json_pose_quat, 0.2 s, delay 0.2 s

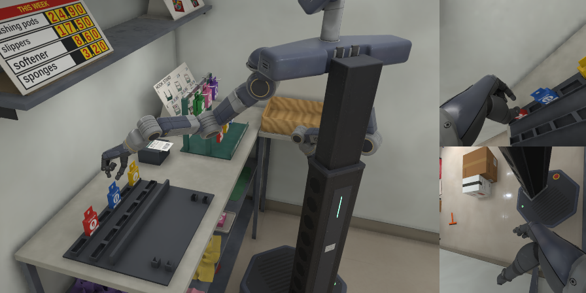R 147 -228 -21, -10 -90 -43, -49 42 -76, 96, tips 15 -12 123, 21 106 124, 4 106 125, -13 107 122, -28 104 102. L 161 749 188, -13 25 -96, -57 -81 -13, 6, tips 15 -32 124, 16 -62 125, 7 -44 74, -10 -40 66, -21 -39 59. Base. Camera -965 815 944, 79 -33 -51, -38 -92 1
{"right": {"position": [0.147, -0.228, -0.021], "rotation": [0.179, 0.191, -0.824, 0.503], "gripper": 0.096, "thumb": [0.015, -0.012, 0.123], "index": [0.021, 0.106, 0.124], "middle": [0.004, 0.106, 0.125], "ring": [-0.013, 0.107, 0.122], "little": [-0.028, 0.104, 0.102]}, "left": {"position": [0.161, 0.749, 0.188], "rotation": [0.099, -0.947, 0.291, 0.098], "gripper": 0.006, "thumb": [0.015, -0.032, 0.124], "index": [0.016, -0.062, 0.125], "middle": [0.007, -0.044, 0.074], "ring": [-0.010, -0.040, 0.066], "little": [-0.021, -0.039, 0.059]}, "base": [0.000, 0.000, 0.000]}

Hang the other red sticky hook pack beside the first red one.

{"right": {"position": [0.147, -0.228, -0.022]}, "left": {"position": [0.109, 0.829, 0.165], "rotation": [0.104, -0.946, 0.291, 0.101], "index": [0.015, -0.062, 0.125], "ring": [-0.010, -0.041, 0.065]}}
